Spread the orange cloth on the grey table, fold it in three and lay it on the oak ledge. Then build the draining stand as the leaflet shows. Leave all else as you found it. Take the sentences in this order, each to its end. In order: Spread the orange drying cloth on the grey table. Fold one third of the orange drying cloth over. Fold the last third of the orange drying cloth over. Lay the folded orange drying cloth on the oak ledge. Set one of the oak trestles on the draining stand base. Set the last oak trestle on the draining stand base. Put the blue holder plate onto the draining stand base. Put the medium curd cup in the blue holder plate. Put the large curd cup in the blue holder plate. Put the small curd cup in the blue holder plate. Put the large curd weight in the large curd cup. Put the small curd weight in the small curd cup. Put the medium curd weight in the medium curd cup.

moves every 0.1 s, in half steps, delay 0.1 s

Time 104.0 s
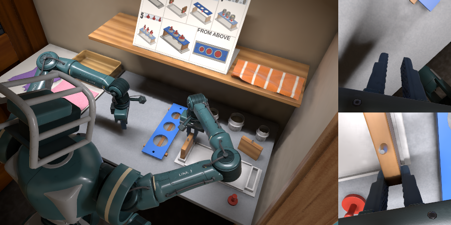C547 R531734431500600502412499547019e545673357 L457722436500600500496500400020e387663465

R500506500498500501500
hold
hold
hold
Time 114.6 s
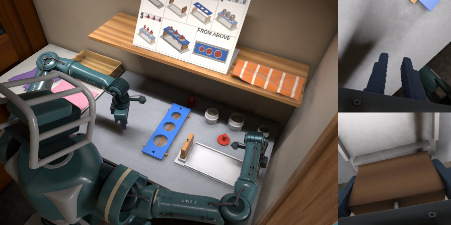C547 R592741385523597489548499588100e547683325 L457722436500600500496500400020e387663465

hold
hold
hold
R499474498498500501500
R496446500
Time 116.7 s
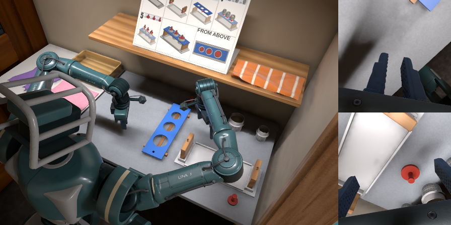C547 R541710427513599498466506594110e544666355 L457722436500600500496500400020e387663465

R431530553499462507500e485498551
R433544549499462507500e486508551
R438556545498462508500e488518550
R440560544498462508500e486522551
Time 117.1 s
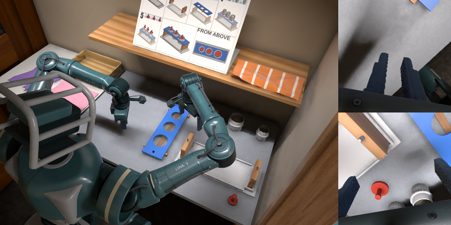C547 R525717439508600500439505579110e540667369 L457722436500600500496500400020e387663465

R439564542499462507500e485524551
R439564542499462507500
R439564542499464507500
R442564540499466507500
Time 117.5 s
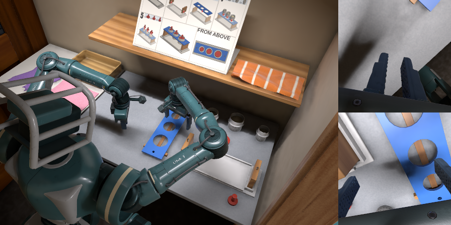C547 R512730448503600500419502559110e536672380 L457722436500600500496500400020e387663465

R459560529500476504500
R478554514500486504500
R493532504
R498512501
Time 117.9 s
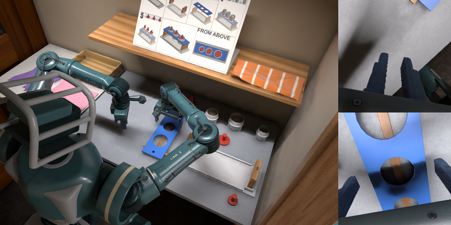C547 R505742454499600500411500546110e534678386 L457722436500600500496500400020e387663465

hold
hold
R502518499
R503538501
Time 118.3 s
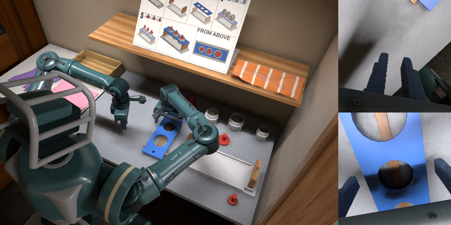C547 R505743454499600500411499546110e534679386 L457722436500600500496500400020e387663465

R503548501e498514505
R500542500
R500524500
hold
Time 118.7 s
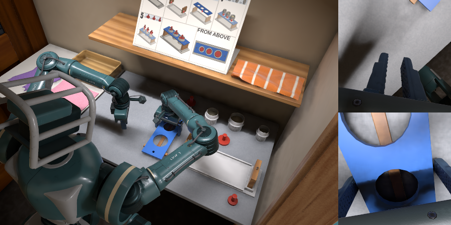C547 R505752454499600500411500546110e533682387 L457722436500600500496500400020e387663465

hold
R500498500500500500460
R500498500500500500460
R500500500500500500460
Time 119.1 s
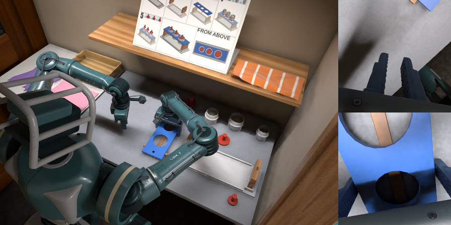C547 R505751454499600500411500546100e534682387 L457722436500600500496500400020e387663465

R500500500500500500490
R500500500500500500490
R500500500500500500490
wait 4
R500474500500498500500
R502446495500496500500
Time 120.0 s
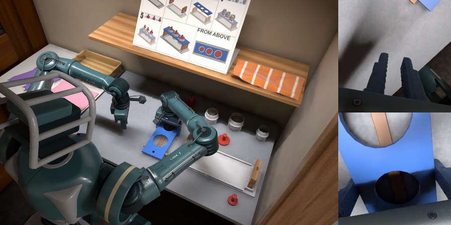C547 R505751454499600500411500546099e534682387 L457722436500600500496500400020e387663465

R504424482502484499500
R507422467500472500500
R509426459500466500500
R509428454500464500500e517468457
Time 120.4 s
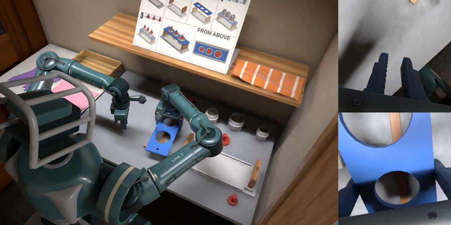C547 R506735448499600500405499530099e537675380 L457722436500600500496500400020e387663465

R511432453500462500500e517470455
R511432453500462500500e515472456
R512434455500462500500
R514438454498464501500
